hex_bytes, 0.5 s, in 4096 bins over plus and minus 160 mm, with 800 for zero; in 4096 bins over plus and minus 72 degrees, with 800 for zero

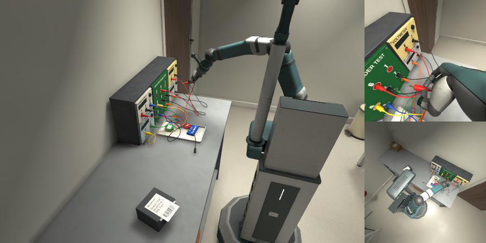R 40 618 1266, -65 72 -26, 20 49 85, 1, tips 17 34 106, 18 57 109, 6 45 63. Base. Camera 857, 0 58 81, 100 0 0

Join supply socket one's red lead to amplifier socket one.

A729CFB0181089A860FFF8028317E880B7CD7DA800800800800800800
